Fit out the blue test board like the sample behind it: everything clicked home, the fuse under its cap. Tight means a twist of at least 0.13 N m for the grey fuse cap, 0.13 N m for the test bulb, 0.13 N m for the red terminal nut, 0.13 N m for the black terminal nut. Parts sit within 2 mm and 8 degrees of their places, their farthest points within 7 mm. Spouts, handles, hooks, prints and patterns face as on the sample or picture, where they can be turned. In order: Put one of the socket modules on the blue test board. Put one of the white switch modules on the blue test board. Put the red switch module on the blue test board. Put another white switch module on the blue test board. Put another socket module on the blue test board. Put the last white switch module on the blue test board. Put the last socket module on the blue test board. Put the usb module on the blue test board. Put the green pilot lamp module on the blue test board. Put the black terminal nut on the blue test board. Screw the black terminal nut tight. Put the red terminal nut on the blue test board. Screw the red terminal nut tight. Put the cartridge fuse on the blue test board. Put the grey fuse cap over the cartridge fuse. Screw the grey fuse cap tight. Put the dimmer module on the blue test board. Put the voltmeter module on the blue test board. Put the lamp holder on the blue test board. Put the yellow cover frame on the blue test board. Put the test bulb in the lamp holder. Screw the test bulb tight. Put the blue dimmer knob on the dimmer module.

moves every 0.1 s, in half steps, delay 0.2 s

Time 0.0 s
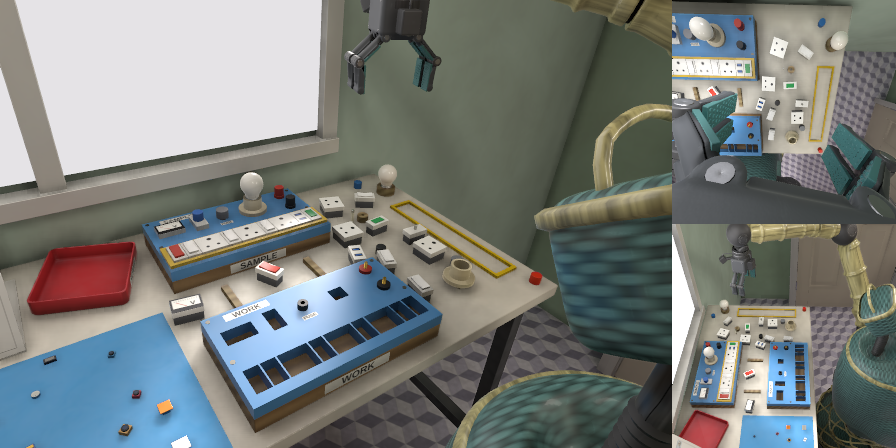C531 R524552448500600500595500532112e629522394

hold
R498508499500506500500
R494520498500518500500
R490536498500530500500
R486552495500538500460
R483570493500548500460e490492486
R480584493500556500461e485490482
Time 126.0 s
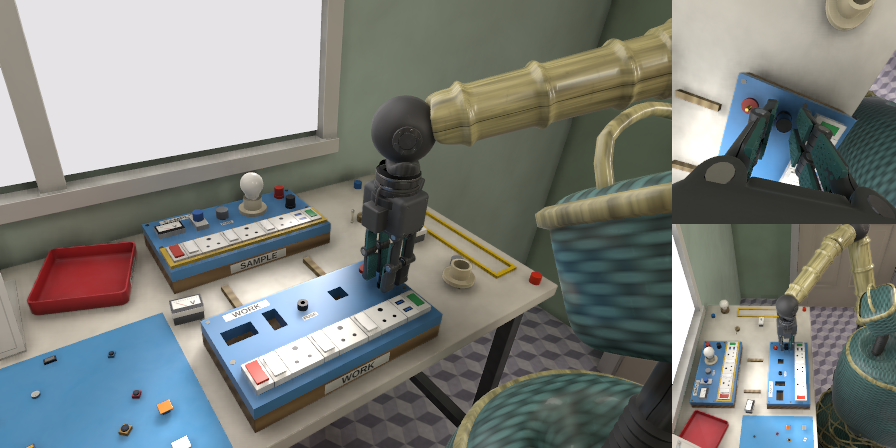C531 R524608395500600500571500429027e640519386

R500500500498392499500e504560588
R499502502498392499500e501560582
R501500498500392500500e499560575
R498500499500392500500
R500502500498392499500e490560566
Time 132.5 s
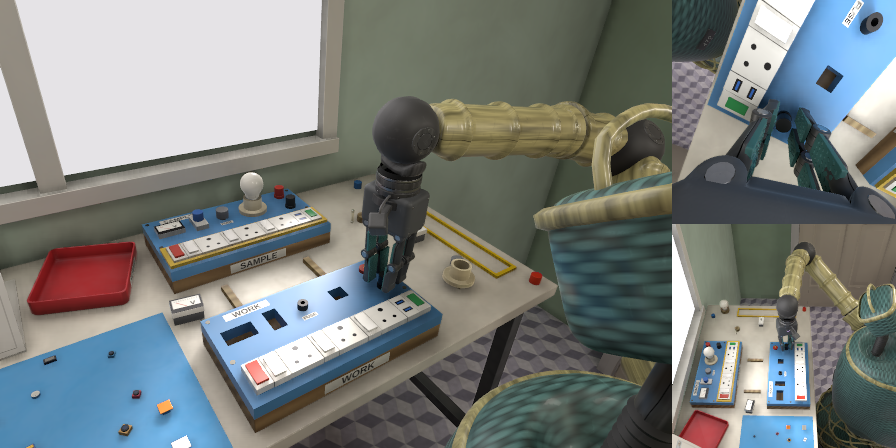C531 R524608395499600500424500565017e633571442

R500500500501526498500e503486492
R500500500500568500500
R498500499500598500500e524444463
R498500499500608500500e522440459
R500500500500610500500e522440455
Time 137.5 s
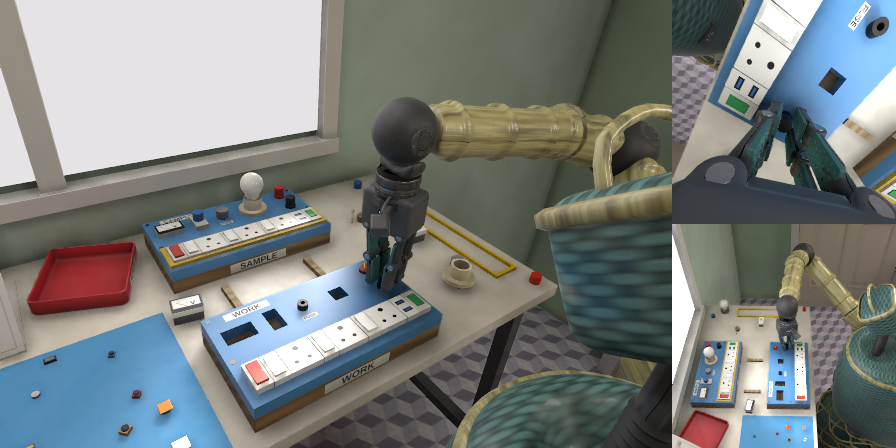C531 R524609395500600500423500564016e632572443

R500498500500508500500
R498498499500546500500e510474485
R498498499500588500500
R498498499500606500500e526440460
R498498499502610501500e523442457
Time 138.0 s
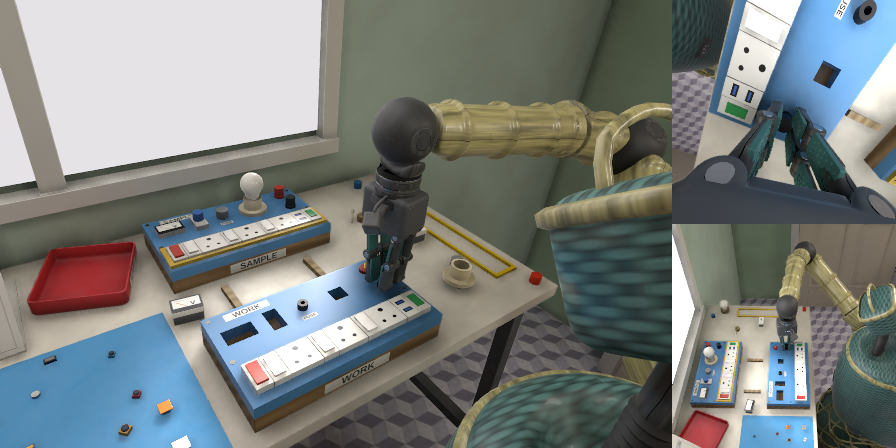C531 R524609395500600500440500580015e633570442

R500498500500610500500
R498500499502610501500e521436449
R498500499502610501500e517440448
R498500499500612500500e515440444
R498500499500610500500e512440438
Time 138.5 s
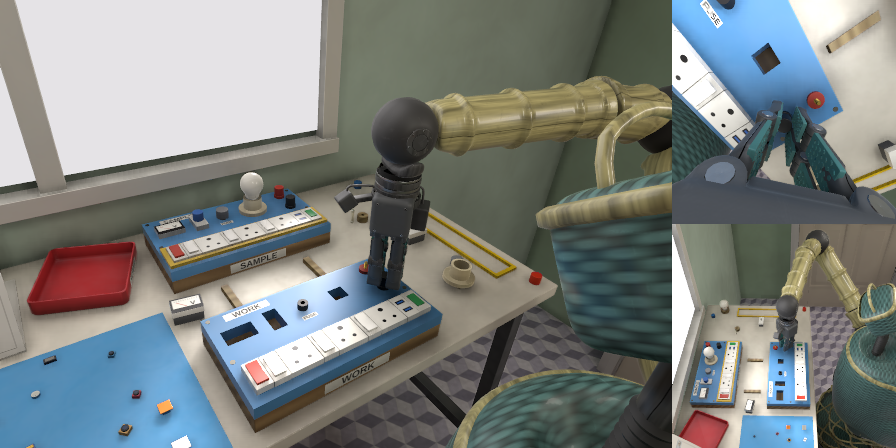C531 R524609395500600500537500593015e639554430

R498500499500610500500e509440435
R497500500500610500500e507440431
R497500500500610500500e504440429
R497500500501610498500e500440424
R498500499503610500500e497442422
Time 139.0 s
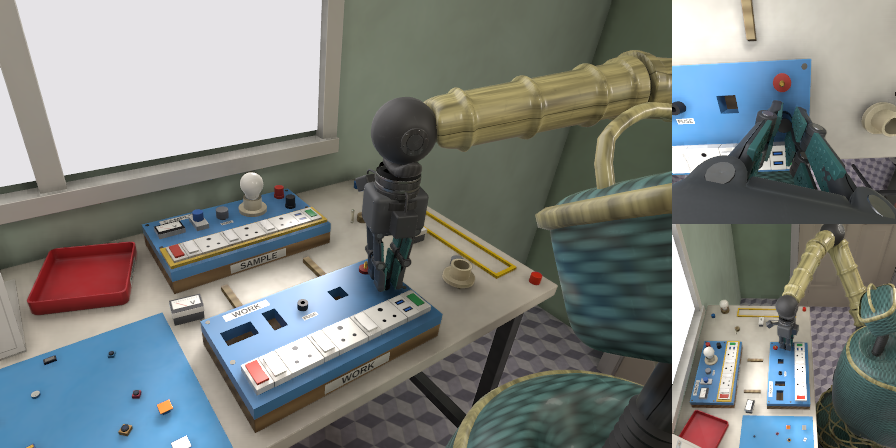C531 R524609395500600500599500515015e642537413

R498500499503600500500
R499500502500586500500e492454428
R499500502500570500500e491466440
R499500502501552498500
R498500499500532500500
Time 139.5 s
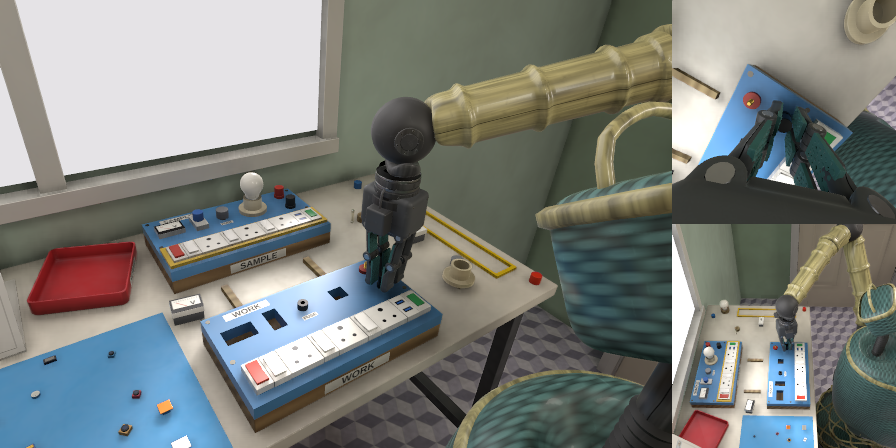C531 R524609395500600499573500431015e641523393

Re498492489
hold
hold
R498500499500510500512
hold
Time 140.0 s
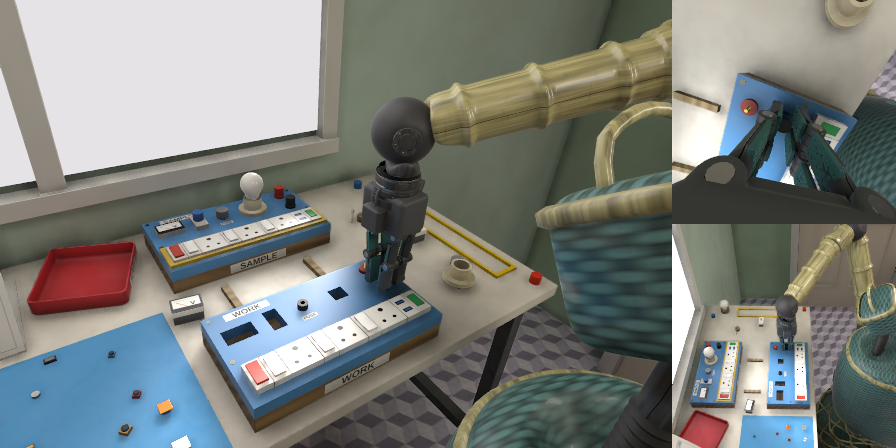C531 R524609395500600500563500422015e640520388

hold
R498496499
hold
hold
R500486497
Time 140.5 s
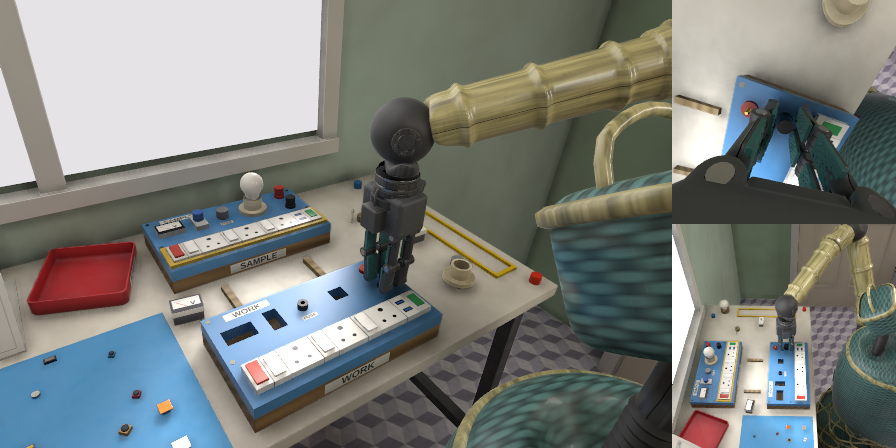C531 R523609395500600500560500420026e640520387

R502474501e510502500
R510464502500492500500e524516522
R524464507500482500506e540532543
R550470516500468500500e563544549
R571480521500454500500e581550545
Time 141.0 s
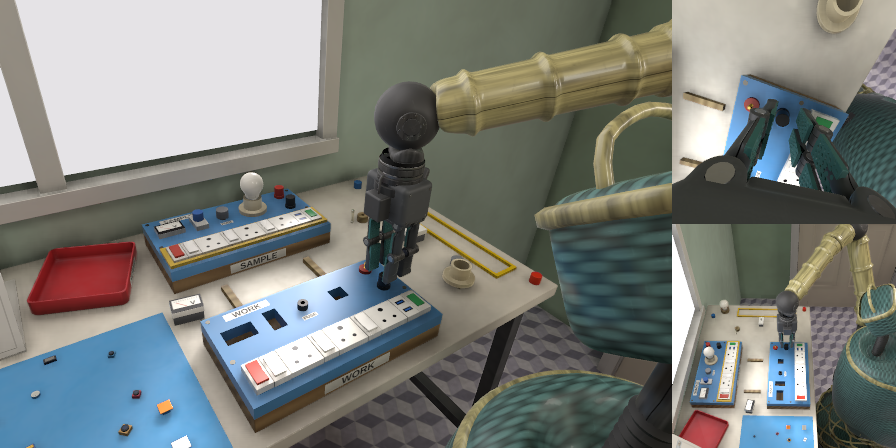C531 R525603395500600500562500422027e642521388

R588490525500442500500e594560544
R597500529500434500500e601570544
R600506532500432497500e602578540
R603508531500430497500e598584535
R601512530500430497500e597588529
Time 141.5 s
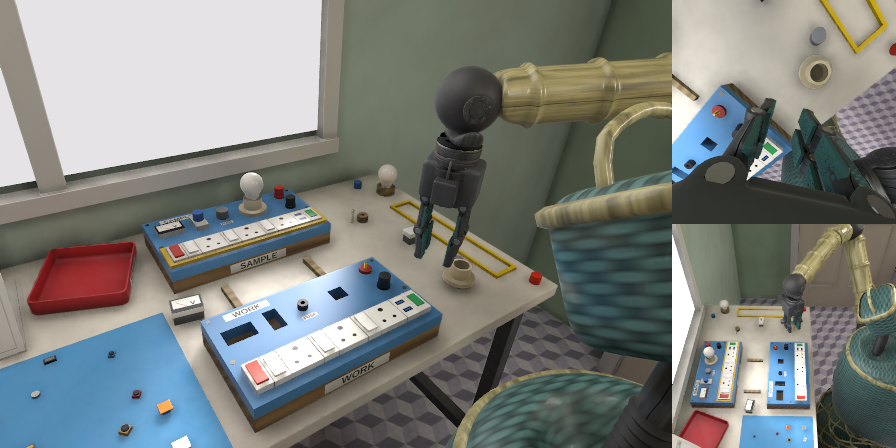C531 R547599402499600500592501461033e665536400

R603516531501430498500e595590521
R600520529501432498500e591592513
R598522528500434497500e586592507
R592526529500436497500e580590500
R586530527500440497500e572586495
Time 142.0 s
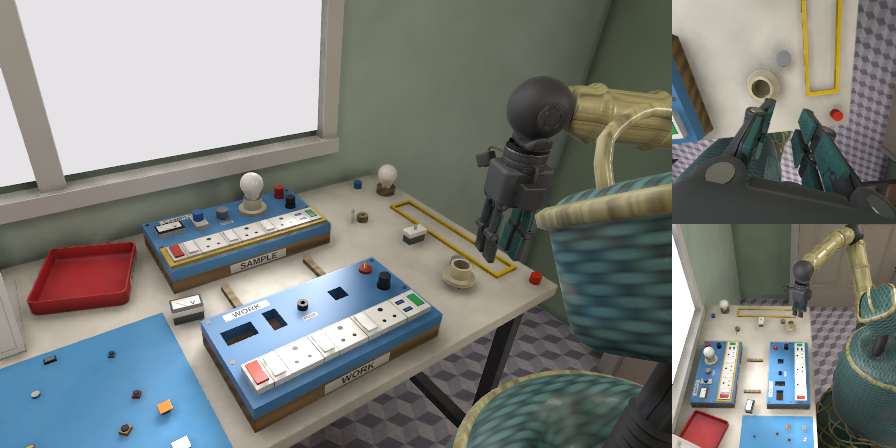C531 R575603410499600500597501524033e692560407

R573530522500450497500e559574493
R557532516501460498500
R536528511501474498500
R520522507501486498500
R506514502
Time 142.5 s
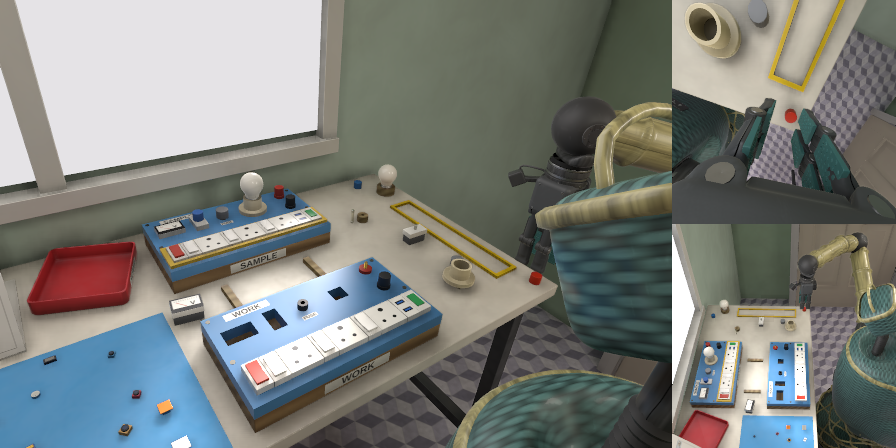C531 R595611416499600500576500565033e710582405

R501508498500498500500
hold
hold
hold
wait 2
R500506503
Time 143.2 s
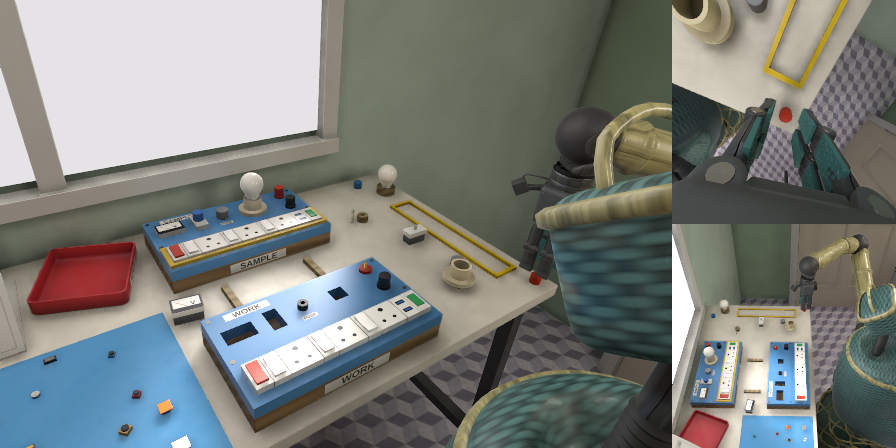C531 R596614416500600500573500568033e713586404

R500512503
R500518503498500499500
R500520500
R500522500
R501520498
R498514499
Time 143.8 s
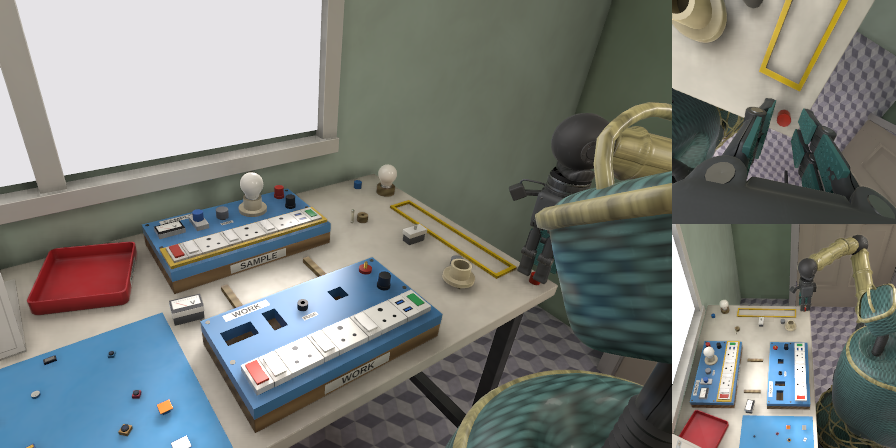C531 R596618417500600500573500568033e713587405

R498508499
hold
hold
R500500500500500500479
hold
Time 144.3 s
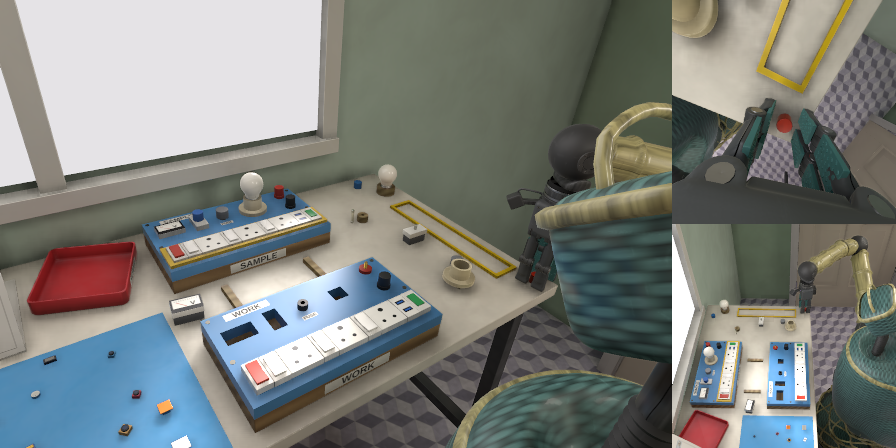C531 R597621416500600500573500568033e714588405

hold
hold
hold
hold
R496486499500498500500
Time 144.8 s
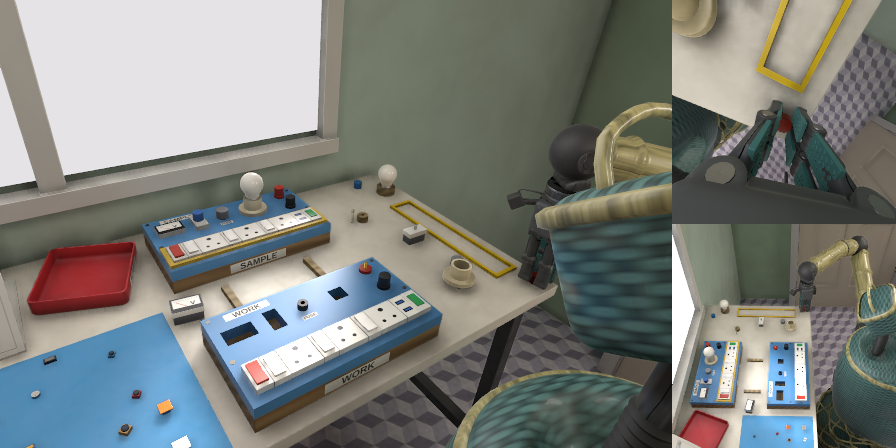C531 R597621416500600500574500568016e714589405

R491472499500494500500
R472462495501484498500e473472518
R451460493501470498500
R429460489500456500500
R414462486500448500500
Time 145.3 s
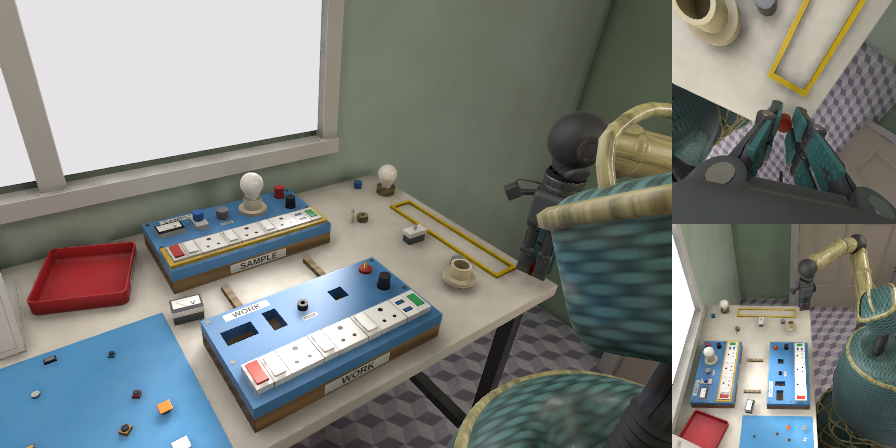C531 R593615416500600500567500574016e711585406

R406466485500440500500e411446547
R401468484500438500500e405454551
R401472484499436502500e402460548
R397474483499436502500e399464546
R397478483499436502500e396472544
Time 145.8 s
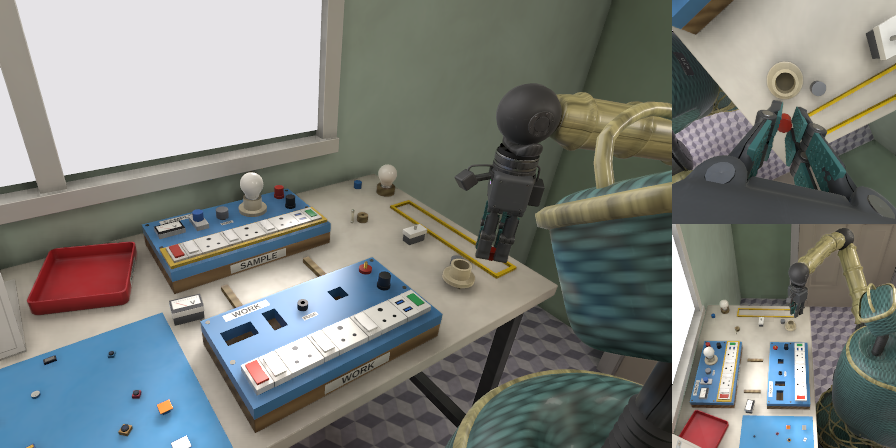C531 R569605412501600500521499598016e689570418

R397480483499434502500e392480542
R397484483500434500500e391486540
R398488485500436500500e389492539
R400492486500438503500e394498535
R407496486500440503500e400502530
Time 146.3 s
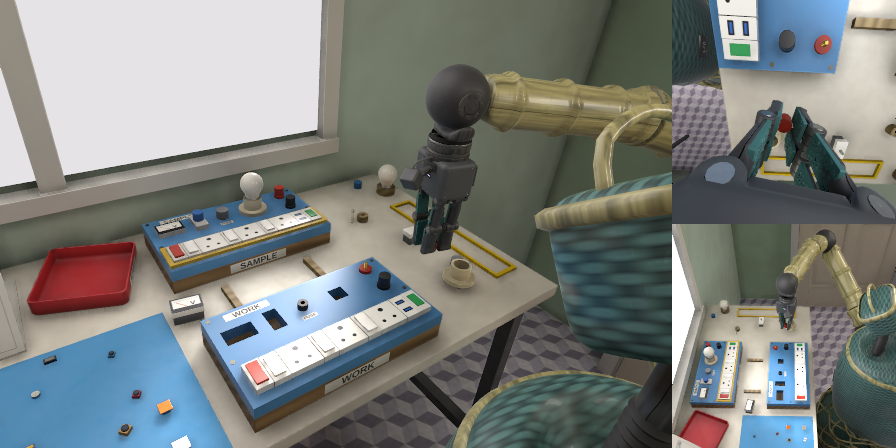C531 R540600408501600500460500592016e660562430

R420504488500450500500e414508525
R436510489500460500500e429512521
R459514493499472502500
R476516495500484503500
R490512500
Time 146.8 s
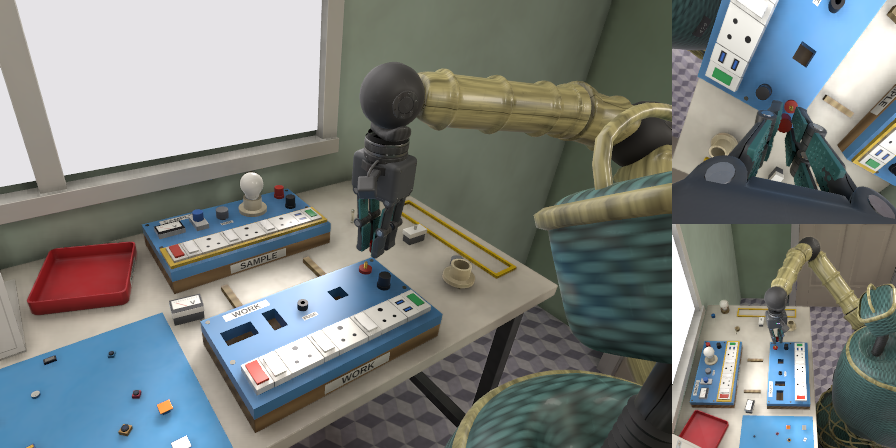C531 R519601405501600500423500564016e634563437

R497506500500498500500
R500502500
hold
hold
hold
hold
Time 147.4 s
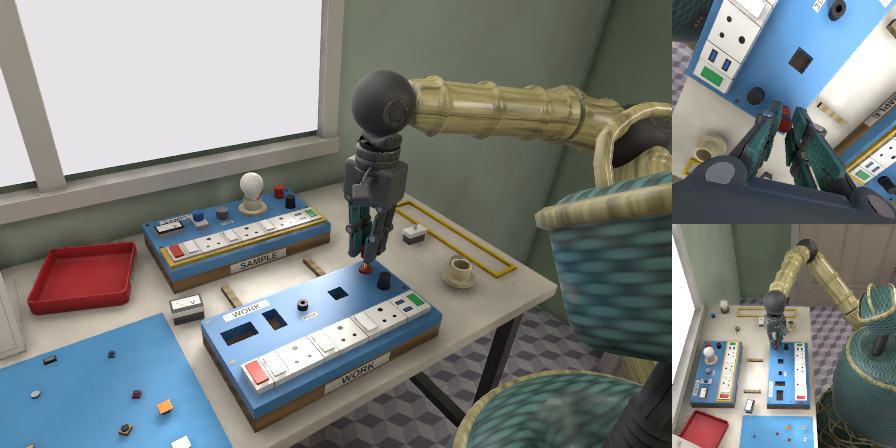C531 R517603405500600500420500560016e631565439

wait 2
R500506500
R500510500
R500512500
R500510500
R500508500
R498508499
R498508499
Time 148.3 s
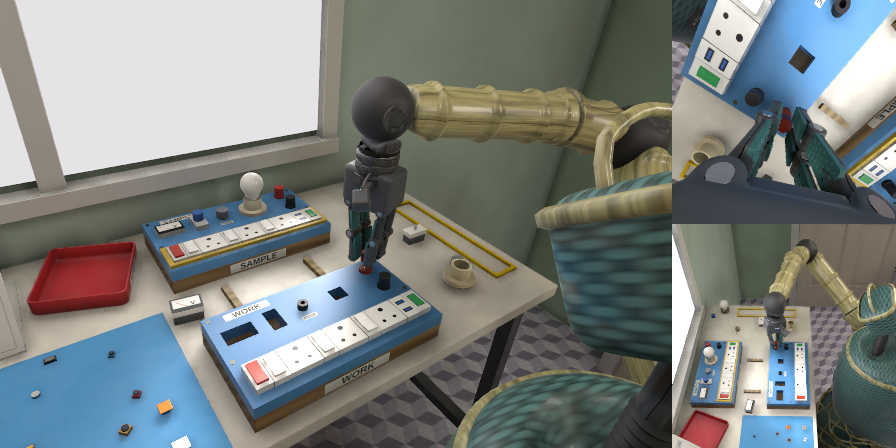C531 R517605405500600500420500560016e631565439

R500510500
R500508500
R500508500
R500504500
hold
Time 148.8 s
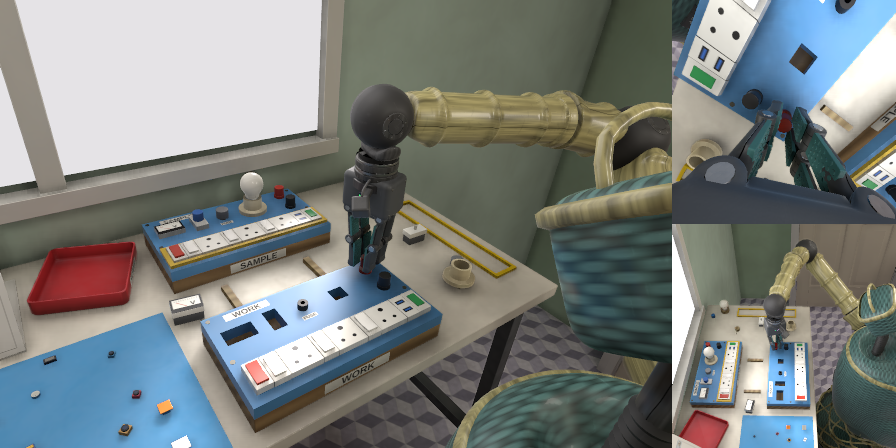C531 R517608405500600500420500560016e631566440

hold
R500504500500546500500e506482487
R500504500500592500500e514458470
R500504500502610501500e517444458
R500504500502614501500e516440453
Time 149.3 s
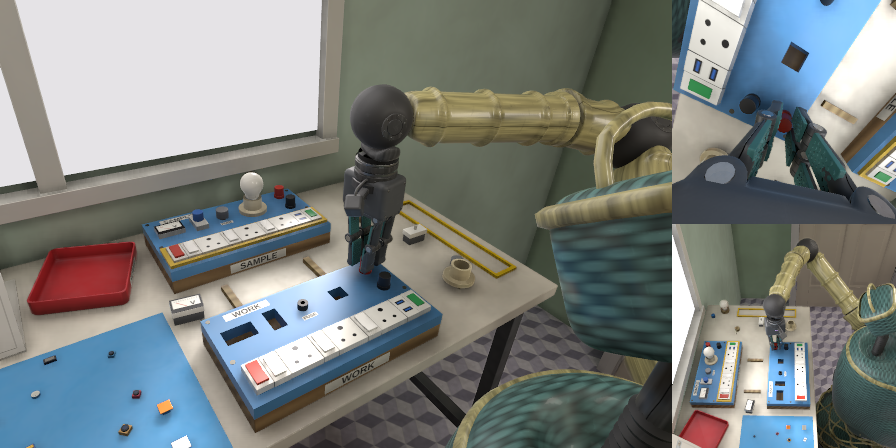C531 R517608405500600500435500576016e631564439

R500504500500612500500
R500504500500612500500e512440448
R500504500503612500500e509442445
R500504500501612498500
R500504500500612500500e503440436
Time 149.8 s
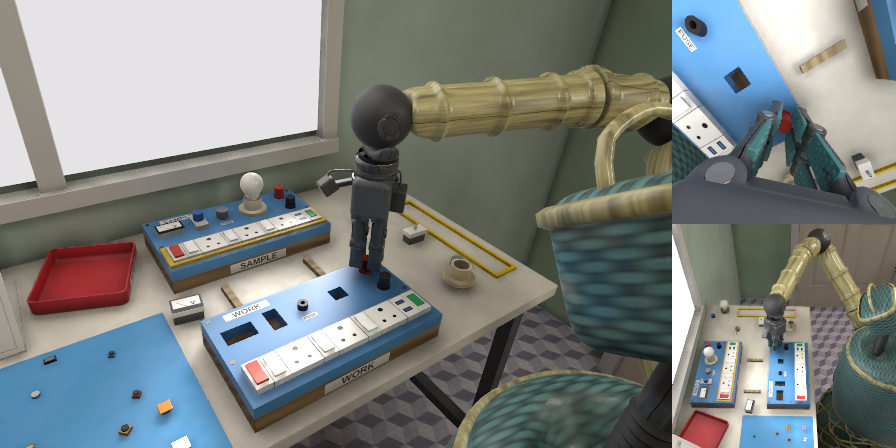C531 R517608405500600500533500594016e636549426

R501504498501614498500e500440434
R500504500501612498500e497442432
R501504498501612498500
R501504498501612498500e489440419
R501504498501612498500
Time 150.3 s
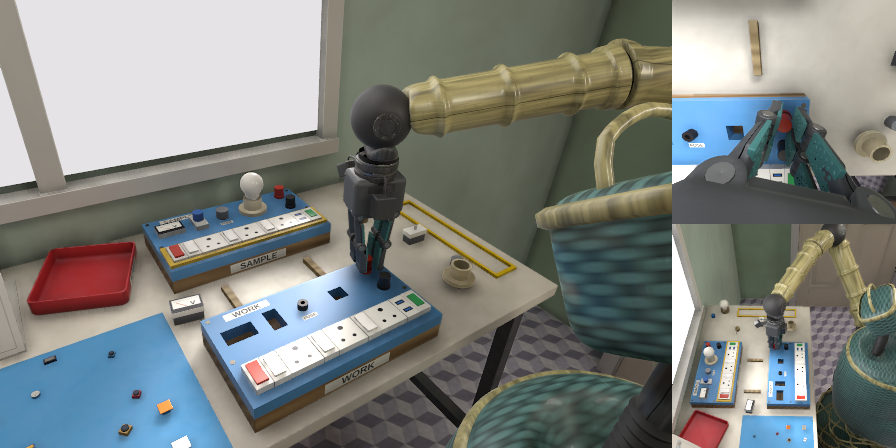C531 R517608405500600499598500519016e636533409

R501504498501612498500e479446412
R501504498501612498500
R501504498500612500500e467450401
R501504498501606498500
R501504498501566498500e475474438
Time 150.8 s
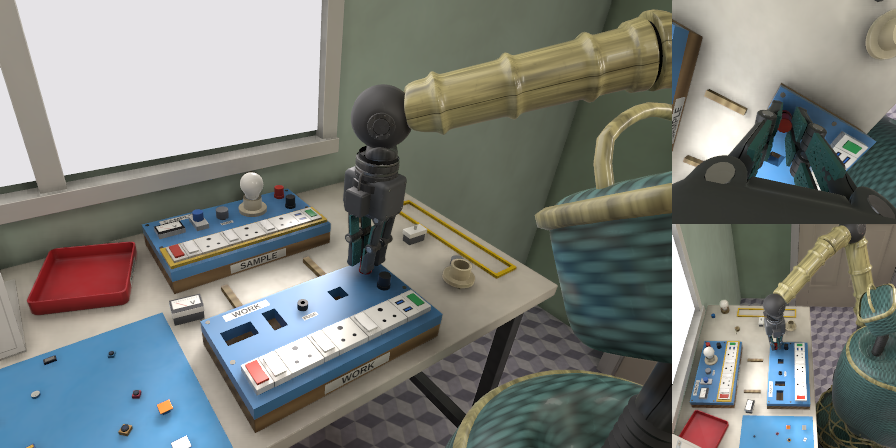C531 R517608405499600500566500425016e632518386

hold
hold
hold
R501504498498500499511
hold
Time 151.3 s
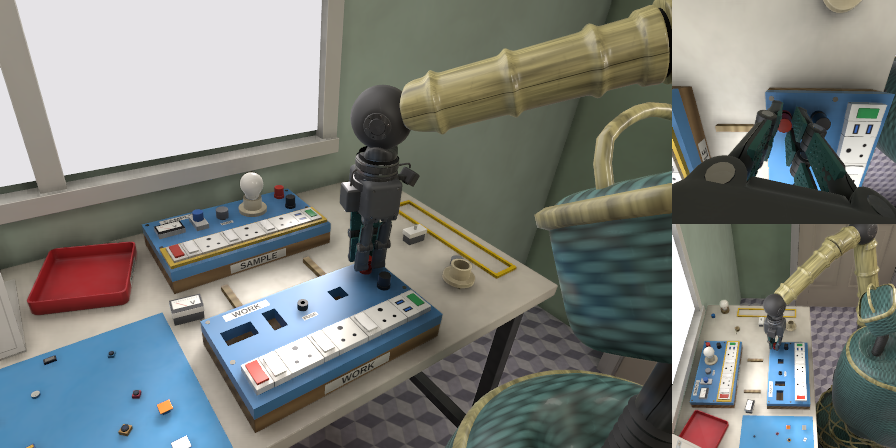C531 R517608405500600500531500405016e627512373

hold
hold
R500498500500476500500
R497496500500432500500
R499498502500402500500e530540590
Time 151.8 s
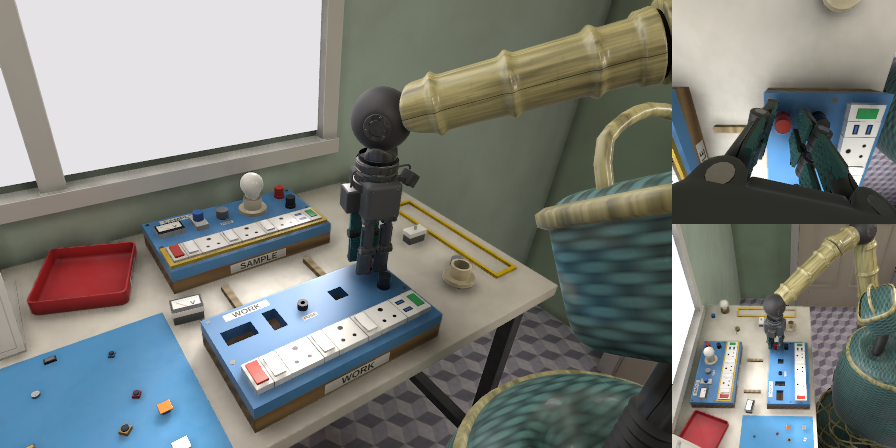C531 R517608404500600499533499406027e627512373

R499500502500392500500
R500500500500392500500e524554595
R498500499500392500500
R499502502498392499500e515558586
R498500499498392499500
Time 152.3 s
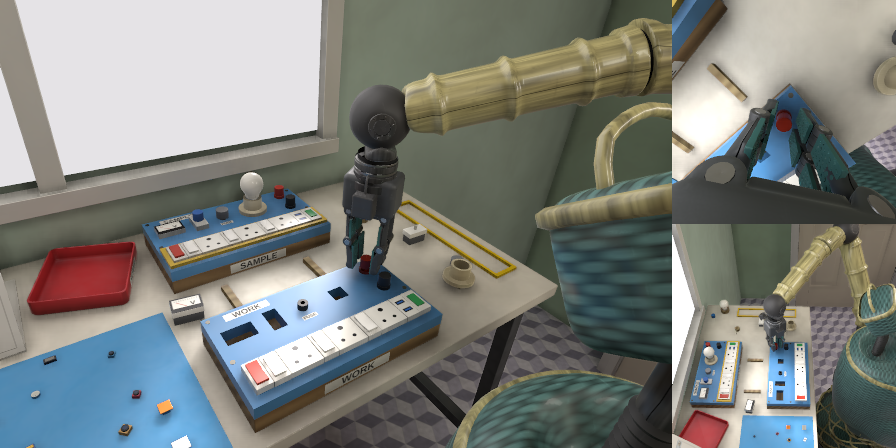C531 R517608404500600500595500469027e634522394

R500500500498392499500e506558578
R501500498500392500500
R500502500500392500500e500560569
R498500499498390499500
R500500500498392499500e492560560
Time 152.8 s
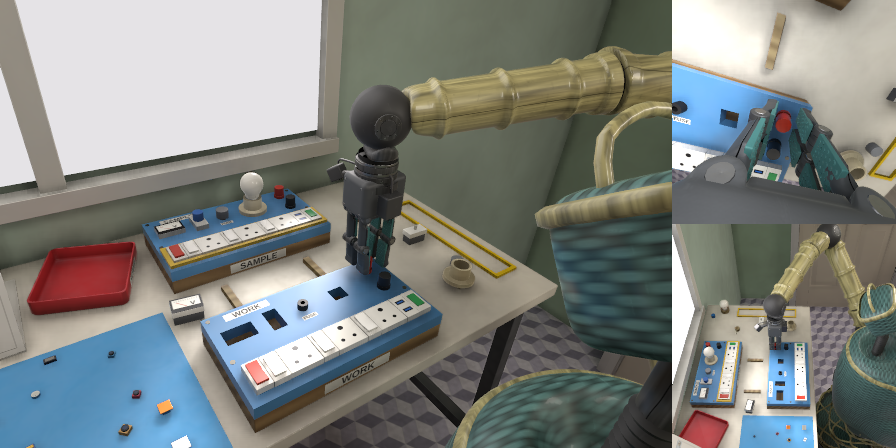C531 R517608405500600501576500565027e636537415

R500500500498392499500
R500502500500392500500e488560552
R498502499500392500500
R500502500500392500500e485560546
R498500499500390500500e480562545
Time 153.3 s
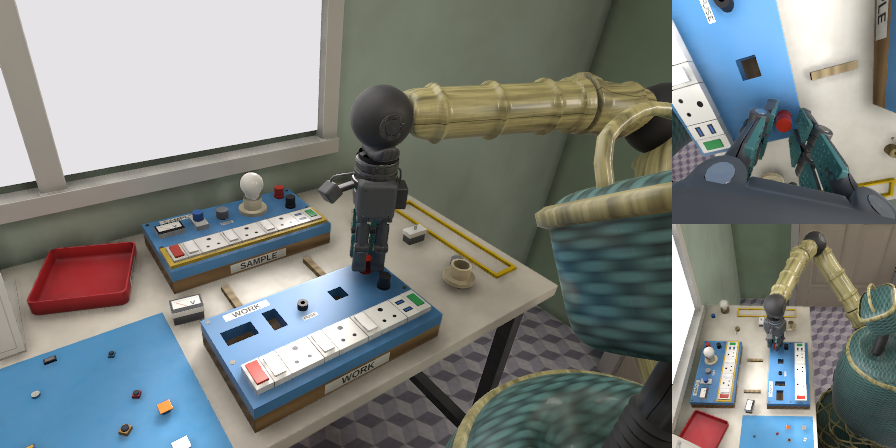C531 R517608405500600500485500599027e635554430

R500500500498414499486
R500500500500460497500
hold
R500500497500500500500
R500500497500524500500e505490493
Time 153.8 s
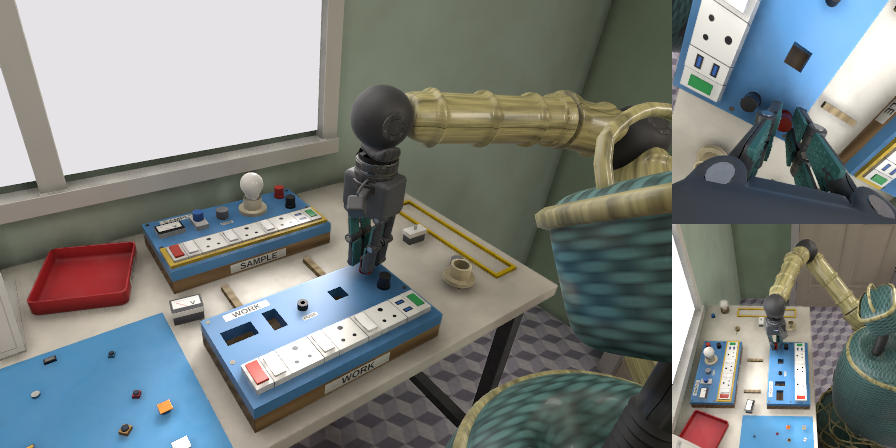C531 R517608405500600500425500566016e631566439

R498500499500568500496e511468478
R498500499500600500500e517450463
R498500499502608501500e517442455
R498500499502608501500
R498500499500610500500e511440449
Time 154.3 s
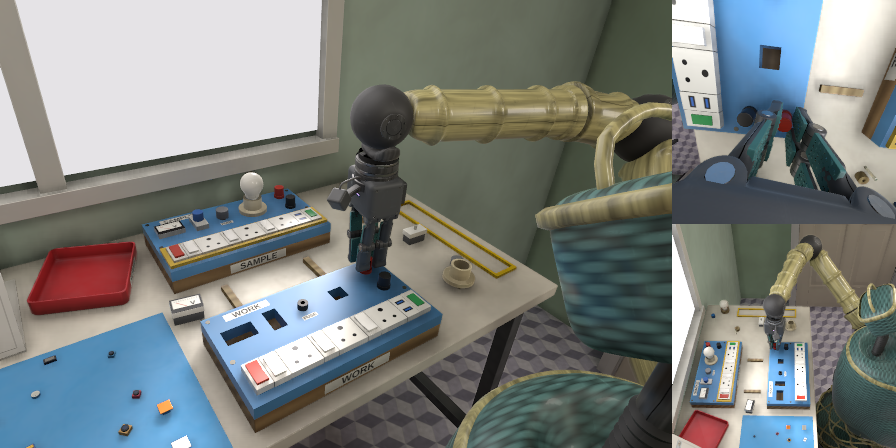C531 R517608405500600500469500595016e633560435

R498500499500610500500e507444449
R498500499501608498500e505442445
R498500499501608498500
R498500499500608500500e501442437
R498500499502608501500e499444436
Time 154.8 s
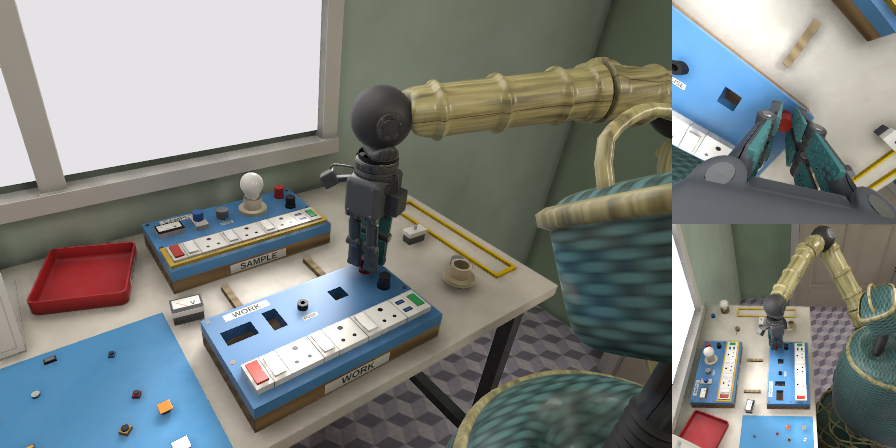C531 R517608405500600499565500576016e636544421

R498500499500608500500
R498502499501610498500e490442424
R500502500501608498500
R500502500501608498500e483448417
R500502500501608498500
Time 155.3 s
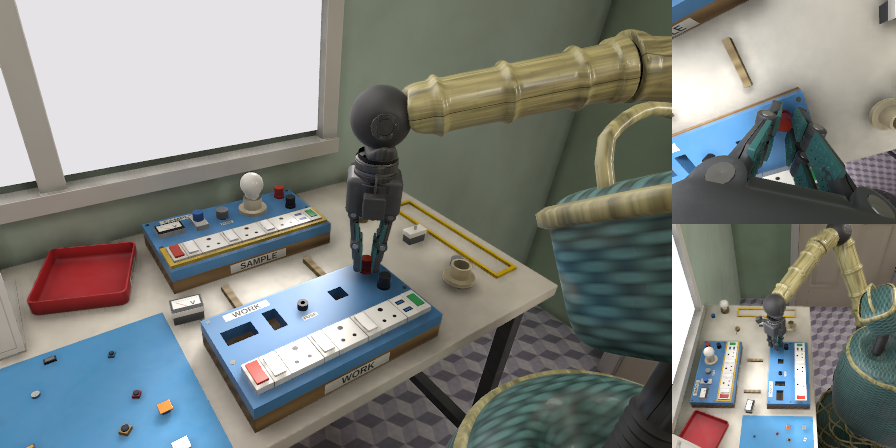C531 R517608405500600499599500484016e635528403

R500502500501608498500e472450407
R500502500501608498500
R500502500501584498500e471464423
R500500500501542498500
hold
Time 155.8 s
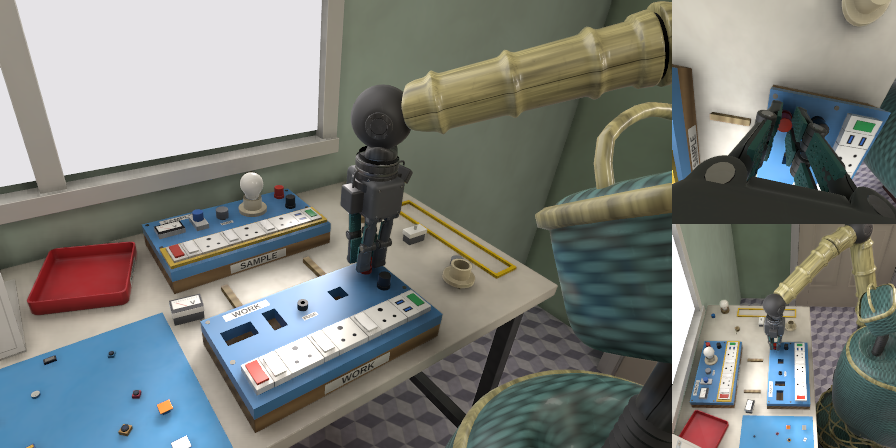C531 R517608405499600499541500409016e629515378

hold
R500500500500498500511
hold
hold
hold
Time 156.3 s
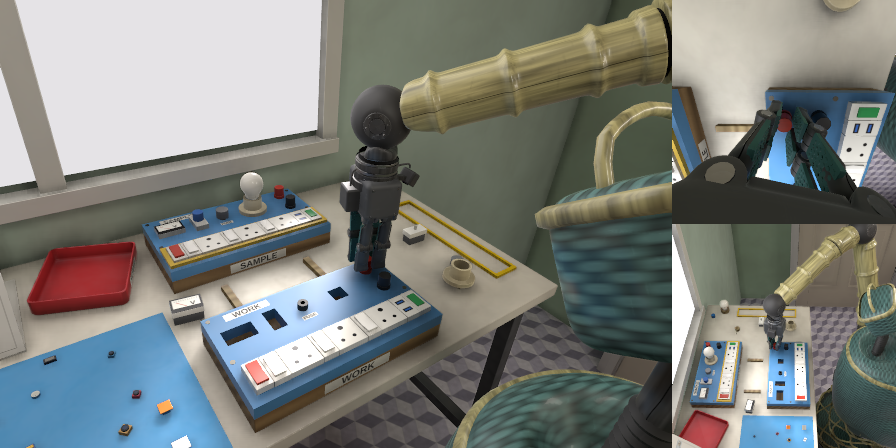C531 R517608405499600500531500405024e628512374

R498500499501492498500
R498500499501454498500
R498500499500414500500e528536581
R502500501497394500500
R502500501498392499500e527554597
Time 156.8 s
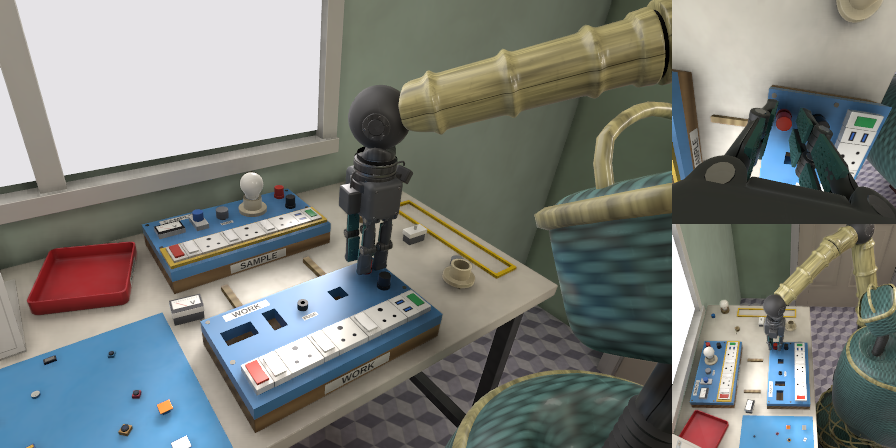C531 R516608404500600500552500415027e628514377

R498500499500392500500
R499502502500392500500e517556588
R500502500500392500500
R500500500498392499500e506558578
R501500498498392499500e503562576
